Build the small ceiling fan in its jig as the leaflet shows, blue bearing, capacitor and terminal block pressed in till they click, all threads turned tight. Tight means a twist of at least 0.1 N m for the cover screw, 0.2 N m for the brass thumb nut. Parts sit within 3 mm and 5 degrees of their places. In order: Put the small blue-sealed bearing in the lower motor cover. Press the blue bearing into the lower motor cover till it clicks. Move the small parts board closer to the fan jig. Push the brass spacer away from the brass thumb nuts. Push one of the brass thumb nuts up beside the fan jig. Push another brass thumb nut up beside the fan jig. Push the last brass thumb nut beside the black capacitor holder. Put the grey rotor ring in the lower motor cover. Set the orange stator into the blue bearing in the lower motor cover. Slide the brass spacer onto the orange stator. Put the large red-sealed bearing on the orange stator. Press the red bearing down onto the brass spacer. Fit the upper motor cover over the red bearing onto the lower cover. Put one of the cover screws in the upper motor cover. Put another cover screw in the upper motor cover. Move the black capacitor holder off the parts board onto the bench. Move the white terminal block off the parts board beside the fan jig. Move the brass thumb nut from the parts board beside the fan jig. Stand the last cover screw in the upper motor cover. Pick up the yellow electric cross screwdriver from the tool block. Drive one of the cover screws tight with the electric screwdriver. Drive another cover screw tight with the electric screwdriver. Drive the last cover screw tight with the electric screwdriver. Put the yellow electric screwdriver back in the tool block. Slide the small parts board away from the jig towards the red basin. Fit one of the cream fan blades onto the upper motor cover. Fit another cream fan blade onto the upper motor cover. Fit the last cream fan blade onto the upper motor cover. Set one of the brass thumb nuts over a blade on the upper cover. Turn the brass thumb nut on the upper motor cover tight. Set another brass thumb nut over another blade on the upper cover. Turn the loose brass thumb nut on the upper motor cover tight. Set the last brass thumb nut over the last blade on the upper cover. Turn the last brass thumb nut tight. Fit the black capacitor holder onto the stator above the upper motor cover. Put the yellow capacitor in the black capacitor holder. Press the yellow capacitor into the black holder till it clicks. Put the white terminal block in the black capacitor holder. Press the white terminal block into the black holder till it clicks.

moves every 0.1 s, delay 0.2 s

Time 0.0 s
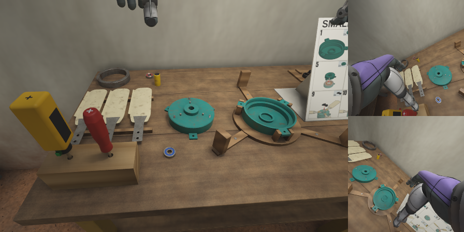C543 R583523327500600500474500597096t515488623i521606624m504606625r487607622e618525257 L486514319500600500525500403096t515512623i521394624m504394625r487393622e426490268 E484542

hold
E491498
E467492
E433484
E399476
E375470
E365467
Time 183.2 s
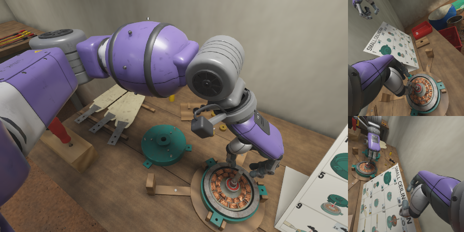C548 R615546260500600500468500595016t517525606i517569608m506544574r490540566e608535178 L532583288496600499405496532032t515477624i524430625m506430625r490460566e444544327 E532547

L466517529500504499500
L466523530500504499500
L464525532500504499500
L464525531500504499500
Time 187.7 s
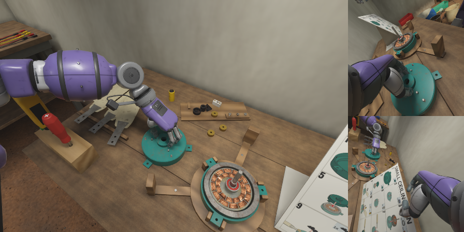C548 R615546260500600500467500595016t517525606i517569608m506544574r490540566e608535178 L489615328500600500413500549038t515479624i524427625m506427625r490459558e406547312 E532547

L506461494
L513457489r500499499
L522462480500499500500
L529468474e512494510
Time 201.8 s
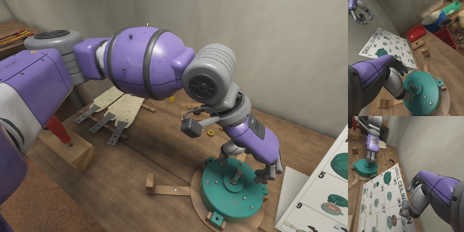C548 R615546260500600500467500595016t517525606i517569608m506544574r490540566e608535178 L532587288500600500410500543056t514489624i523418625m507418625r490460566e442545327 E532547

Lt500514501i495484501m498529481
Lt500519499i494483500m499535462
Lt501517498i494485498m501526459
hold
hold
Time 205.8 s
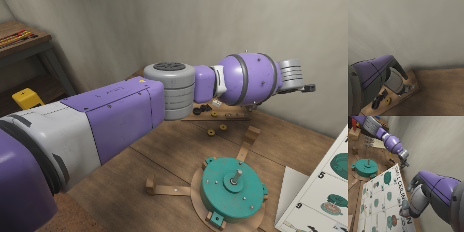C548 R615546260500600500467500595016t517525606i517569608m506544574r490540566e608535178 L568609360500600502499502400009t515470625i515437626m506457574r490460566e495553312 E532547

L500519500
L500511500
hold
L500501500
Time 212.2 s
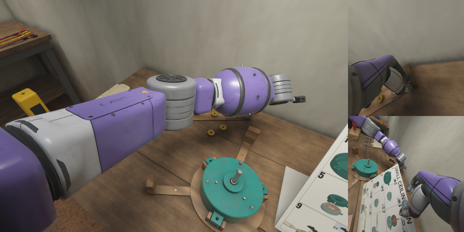C548 R615546260500600500467500595016t517525606i517569608m506544574r490540566e608535178 L567619360501600502499502400007t515469624i515437625m506457574r490460566e495558310 E532547

Lt500501500i500501500m500500501r500500501
Lt500501500i500498500m500500501
Lt499502501
hold
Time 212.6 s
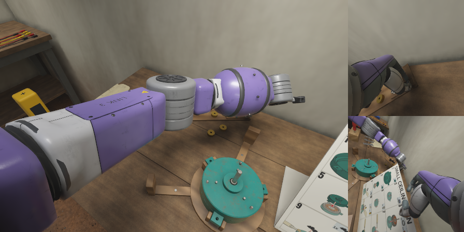C548 R615546260500600500467500595016t517525606i517569608m506543574r490540566e608535178 L567619360501600502499502400004t516467624i516440625m506457574r490460565e495559310 E532547

hold
Lt500495500i500503500
Lt500494500
hold
Lt500495500i500503500
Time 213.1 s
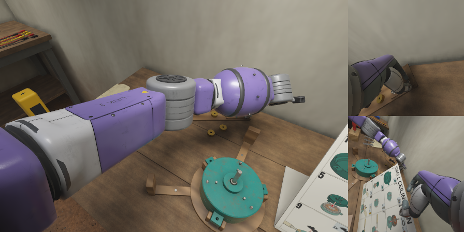C548 R615546260500600500467500595016t517525606i517569608m506544574r490540566e608535178 L567619360501600502499502400003t515466624i516439625m506457574r490460566e495559310 E532547

Lt500501500i500504501
Lt500497499i500501500
Lt501493497i501506497m500500497r500500498
Lt501491497r500500497
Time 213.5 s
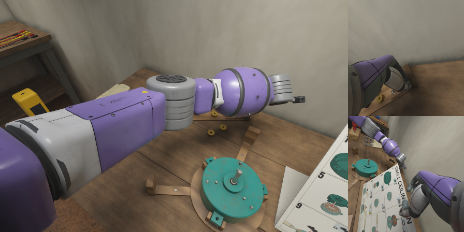C548 R615546260500600500467500595016t517525606i517569608m506544574r490540566e608535178 L567619360501600502499502400000t515464625i515441626m506457574r490460566e495559310 E532547

Lt501491498i501507498m500500497
Lm500500497r500500497
Lm500500497r500500497
Lm500500497
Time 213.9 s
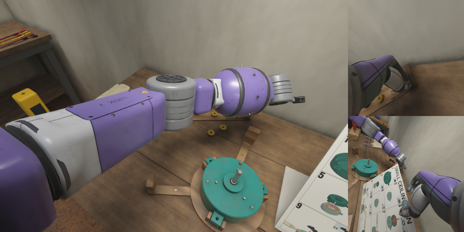C548 R615546260500600500467500595016t517525606i517569608m506544574r490540566e608535178 L567619360501600502499502400000t515462624i516441625m506456571r490460563e495559310 E532547

Lm500500497r500500497
hold
Lm500500497r500499498
L500498501t500493498
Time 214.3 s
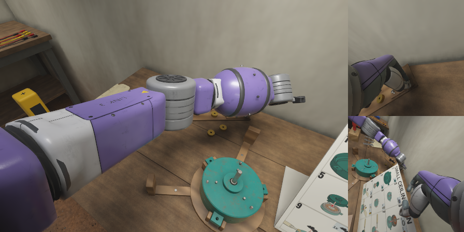C548 R615546260500600500467500595016t517525606i517569608m506543574r490540566e608535178 L567619360501600502499502400000t515462625i516441626m507456568r490460560e495559310 E532547

L500494501i501506498r500498499
L500486500t501494498i501505498r500499500e499490506
L500477500m500500501
L500464499i500501500r500500501
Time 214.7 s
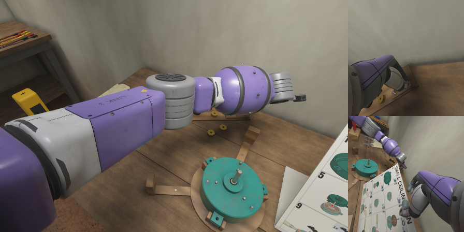C548 R615546260500600500467500595016t517525606i517569608m506544574r490540566e608535178 L567617360500600502499502400000t515459624i516446624m507456565r490458558e495558310 E532547

L500453497i500501500m500500502
L498450488t500499501i500500501m500500508r500502508
L496456474i500501501r500502507
L493468461500501501500i500502501e487489510
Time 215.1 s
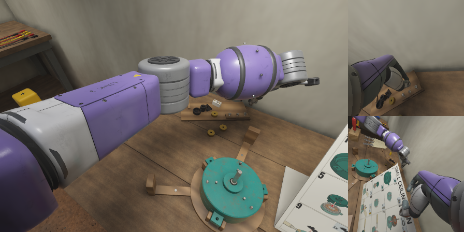C548 R615546260500600500467500595016t517525606i517569608m506544574r490540566e608535178 L567601359501600502499502400000t515458623i516445624m507456567r490458559e493552314 E532547

L492482451499501501500i500504500
L491490445499501501500t500498499i500502499
L493495456t500494498i501505498m500500498r500500498
L497498477m500500497r500500497
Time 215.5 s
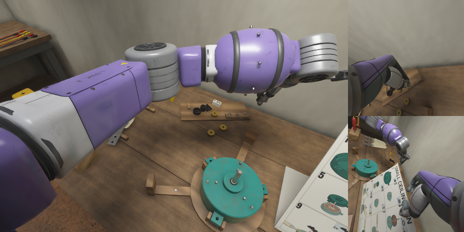C548 R615546260500600500467500595016t517525606i517569608m506544574r490540566e608535178 L564589342501600502498502400000t515459625i516446626m507456574r490460566e488547318 E532547

Lm500500497r500500497
Lm500500497r500499498
L500501500r500499498
L500500500500500500500m500500498
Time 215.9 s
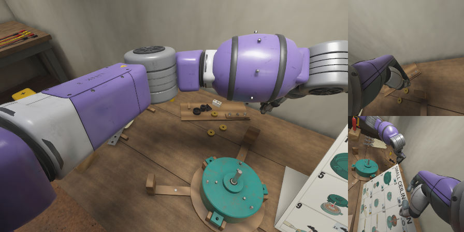C548 R615546260500600500467500595016t517525606i517569608m506544574r490540566e608535178 L562588334500600502498502400000t515457624i516446625m507456571r490460563e487549318 E532547

L501505506t500498499i500502499m499500500
L502512514t500506500i499495500m500500503r500501502
L504522524501500500500t500512500i499490500m500500505r500501505
L506530532t500513500i499490500m500501504
L507534537501499500500t500509500m500500502
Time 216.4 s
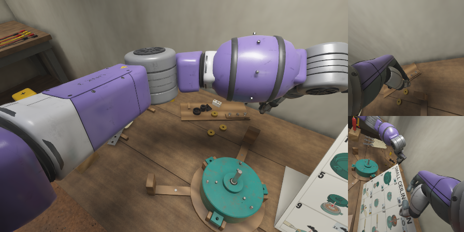C548 R615546260500600500467500595016t517525606i517569608m506544574r490540566e608535178 L563591336500600502498502400000t515459624i516445625m506456570r490459562e487549318 E532547

L507536539502499500500
L506532535
L505528529502500499500
L503523520
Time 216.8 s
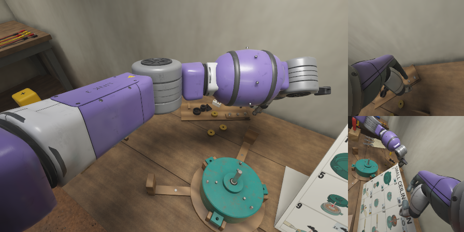C548 R615546260500600500468500595016t517525606i517569608m506544574r490540566e608535178 L565604351499600503499503400010t515471624i515436625m506456574r490460566e490554315 E532547

L502518511
L501516504
L501515501
L500509500
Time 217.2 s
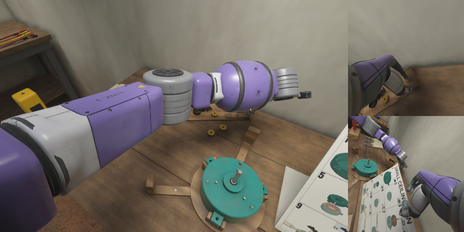C548 R615546260500600500468500595016t517525606i517569608m506544574r490540566e608535178 L567614360500600504499504400010t515471624i515436625m507456574r490460566e494557311 E532547

L500504500
hold
hold
hold
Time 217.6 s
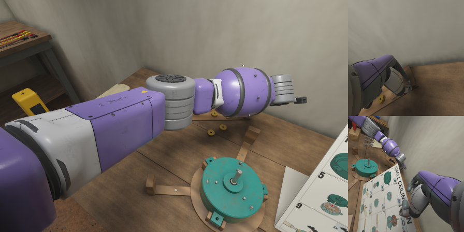C548 R615546260500600500467500595016t517525606i517569608m506544574r490540566e608535178 L567618360500600504499504400010t515471624i515436625m507456574r490460566e495559310 E532547

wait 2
L500501500
L500503500
L500504500
L499504500
hold
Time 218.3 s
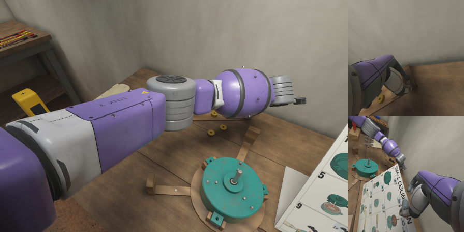C548 R615546260500600500467500595016t517525606i517569608m506543574r490540566e608535178 L567619360500600504499504400010t515471624i515436625m507456574r490460566e495559310 E532547

hold
hold
L501500499
Lt500498500i500502500e501496501
Lt500495500i500504500
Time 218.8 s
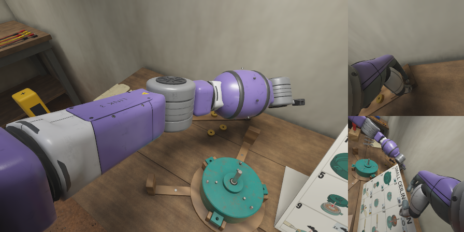C548 R615546260500600500467500595016t517525606i517569608m506544574r490540566e608535178 L567620360500600505499505400010t515471624i515436625m507456574r490460566e495559310 E532547

L500499500
Lt500496500i500504500
Lt500496500i500504500
Li500504500
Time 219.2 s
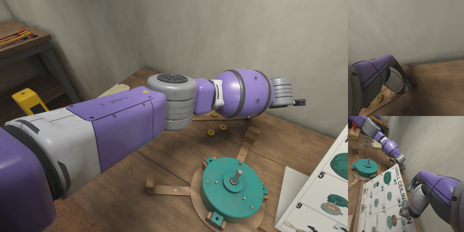C548 R615546260500600500467500595016t517525606i517569608m506544574r490540566e608535178 L567620359500600505499505400004t515467624i515439625m507456574r490460566e495558310 E532547

Lt500496500i501500500
Lt500499500i500502500
Lt501496498i501506498m500500499r500500499
Lt501494498i501509497m500500497r500500497
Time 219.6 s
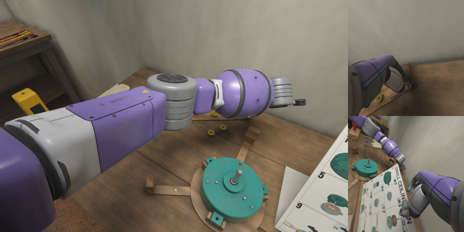C548 R615546260500600500467500595016t517525606i517569608m506544574r490540566e608535178 L567620360500600505499505400001t515464625i516441626m507456574r490460566e495558310 E532547

Lt501493498i502509497
Li501508498m500500497r500500497
Lm500500497r500500497
Lm500500497
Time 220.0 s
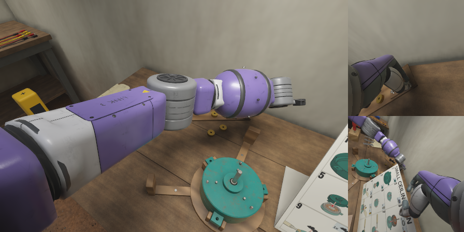C548 R615546260500600500467500595016t517525606i517569608m506544574r490540566e608535178 L567619360500600505499505400000t515464624i516442625m507456571r490460563e495558310 E532547

Lm500500497r500500497
hold
Lm500500497r500499498
hold
L500500500
L500498500m500500499r500499499
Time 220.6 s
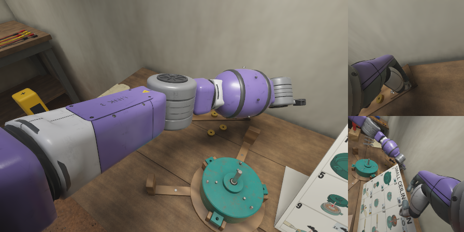C548 R615546260500600500467500595016t517525606i517569608m506544574r490540566e608535178 L567619360500600505499505400000t515464624i516442626m507456566r490459559e495558310 E532547

L500497500
L500496500
L500496500
L500495500
